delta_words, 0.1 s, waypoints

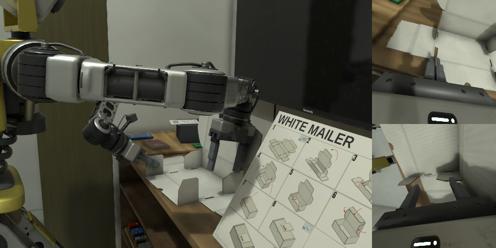R 103 330 934, -20 97 -10, 85 23 47, 74. L -93 371 1079, 73 57 38, 47 0 -88, 2. Base. Camera 414, 0 22 97, 100 -1 0

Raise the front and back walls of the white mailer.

R left 3 down 6 near 2 tipnear 1 tipleft 1 close 1 L right 14 up 5 away 9 tipnear 11 tipleft 21 close 2 B499500500
